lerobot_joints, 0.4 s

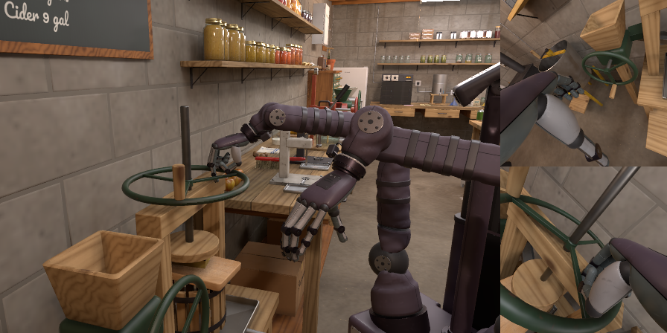R joints 63 -18 42 89 -4 45 -3, 496 -476 457, 25 -8 -97, 90 -34 26, 0, tips 22 47 89, 15 48 143, 6 35 80, -9 32 70, -22 31 63. L joints -26 9 29 92 -46 76 58, 489 0 442, 0 0 -100, -100 0 0, 114, tips 15 24 137, 21 -109 141, 4 -109 141, -13 -110 136, -28 -111 118. Torso joints 282. Camera 926 563 776, -44 -86 -24, -89 46 0
{"right_j1.pos": 63.1, "right_j2.pos": -18.1, "right_j3.pos": 41.9, "right_j4.pos": 89.0, "right_j5.pos": -3.5, "right_j6.pos": 44.9, "right_j7.pos": -3.4, "right_grip.pos": 0, "right_thumb_x.pos": 22.0, "right_thumb_y.pos": 46.6, "right_thumb_z.pos": 89.4, "right_index_x.pos": 14.7, "right_index_y.pos": 48.0, "right_index_z.pos": 142.5, "right_middle_x.pos": 6.4, "right_middle_y.pos": 35.2, "right_middle_z.pos": 80.0, "right_ring_x.pos": -8.7, "right_ring_y.pos": 32.0, "right_ring_z.pos": 70.2, "right_little_x.pos": -22.4, "right_little_y.pos": 31.4, "right_little_z.pos": 63.2, "left_j1.pos": -25.9, "left_j2.pos": 8.8, "left_j3.pos": 28.6, "left_j4.pos": 92.3, "left_j5.pos": -46.4, "left_j6.pos": 75.6, "left_j7.pos": 57.6, "left_grip.pos": 100, "left_thumb_x.pos": 15.1, "left_thumb_y.pos": 24.4, "left_thumb_z.pos": 137.4, "left_index_x.pos": 21.0, "left_index_y.pos": -109.2, "left_index_z.pos": 140.6, "left_middle_x.pos": 4.0, "left_middle_y.pos": -109.3, "left_middle_z.pos": 140.5, "left_ring_x.pos": -12.5, "left_ring_y.pos": -110.0, "left_ring_z.pos": 135.9, "left_little_x.pos": -28.1, "left_little_y.pos": -111.1, "left_little_z.pos": 118.1, "t1.pos": 282.3}

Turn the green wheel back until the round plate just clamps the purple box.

{"right_j1.pos": 81.4, "right_j2.pos": -28.6, "right_j3.pos": 66.9, "right_j4.pos": 92.6, "right_j5.pos": -11.2, "right_j6.pos": 44.3, "right_j7.pos": 23.5, "right_grip.pos": 0, "right_thumb_x.pos": 21.9, "right_thumb_y.pos": 46.5, "right_thumb_z.pos": 89.3, "right_index_x.pos": 16.8, "right_index_y.pos": 35.9, "right_index_z.pos": 137.2, "right_middle_x.pos": 6.2, "right_middle_y.pos": 35.2, "right_middle_z.pos": 79.9, "right_ring_x.pos": -8.7, "right_ring_y.pos": 32.2, "right_ring_z.pos": 70.3, "right_little_x.pos": -22.4, "right_little_y.pos": 31.4, "right_little_z.pos": 63.1, "left_j1.pos": -25.9, "left_j2.pos": 8.8, "left_j3.pos": 28.6, "left_j4.pos": 92.3, "left_j5.pos": -46.5, "left_j6.pos": 75.6, "left_j7.pos": 57.6, "left_grip.pos": 100, "left_thumb_x.pos": 15.0, "left_thumb_y.pos": 24.4, "left_thumb_z.pos": 137.4, "left_index_x.pos": 21.1, "left_index_y.pos": -109.2, "left_index_z.pos": 140.6, "left_middle_x.pos": 4.0, "left_middle_y.pos": -109.3, "left_middle_z.pos": 140.5, "left_ring_x.pos": -12.6, "left_ring_y.pos": -110.0, "left_ring_z.pos": 135.9, "left_little_x.pos": -28.1, "left_little_y.pos": -111.1, "left_little_z.pos": 118.1, "t1.pos": 282.4}
